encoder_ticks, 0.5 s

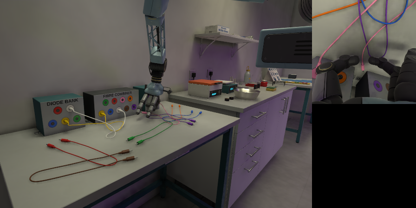R joints -18 73 -42 92 -103 -44 9, 779 -110 23, 11 7 -99, -30 95 3, 23, tips 0 -24 158, 30 122 160, 0 22 160, -30 125 157. Torso joints 709. Camera 68 702 330, 62 -74 -24, -76 -65 2
1839,2875,1568,3095,881,1542,2152,23,0,-24,158,30,122,160,0,22,160,-30,125,157,709

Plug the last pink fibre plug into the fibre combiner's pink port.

1840,2884,1570,3091,885,1549,2152,13,0,-21,157,30,124,157,0,18,159,-30,124,158,709
